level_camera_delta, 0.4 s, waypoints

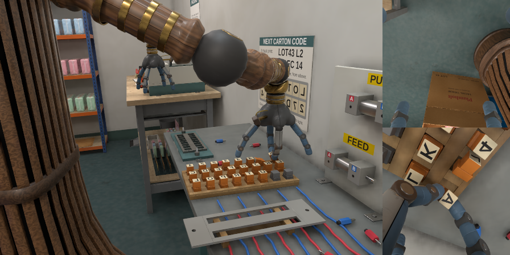R 266 394 931, 0 100 0, 2 0 100, 15, tips 0 -17 179, 121 0 174, -1 17 179, -121 0 174. L -213 248 1604, 0 100 0, 93 0 -37, 195, tips 0 110 179, 110 0 179, 0 -110 179, -110 0 179. Base. Camera 1271, -1 30 96, 100 5 0

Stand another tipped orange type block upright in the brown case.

R499498500498496507486t500505497i500500500m500492496r500500500 L500500500 B500500500
